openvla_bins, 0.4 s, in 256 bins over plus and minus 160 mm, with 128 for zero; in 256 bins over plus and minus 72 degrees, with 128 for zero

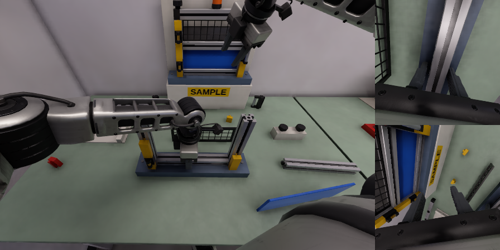R 137 -223 456, -18 32 93, 44 87 -22, 54. L 4 118 494, -1 71 71, -1 71 -71, 41. Base. Head -22 45. Camera 480, 0 -71 -71

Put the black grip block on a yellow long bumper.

167 96 126 124 135 135 125 125 103 95 129 125 126 95 128 128 128 128 128
